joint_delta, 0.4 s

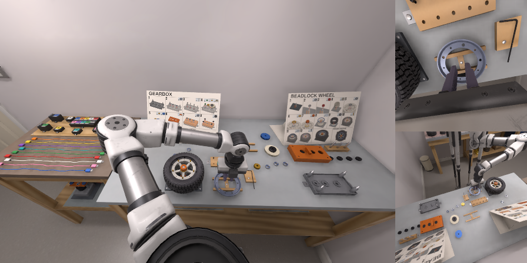R joints -42 100 100 130 89 76 -86, 580 -135 54, 0 0 -100, -3 -100 0, 19. Torso joints 688. Base. Head 0 42. Camera 254 0 626, 74 0 -67, 0 -100 0

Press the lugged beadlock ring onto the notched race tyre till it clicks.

R501495510503511495493534 B500500500
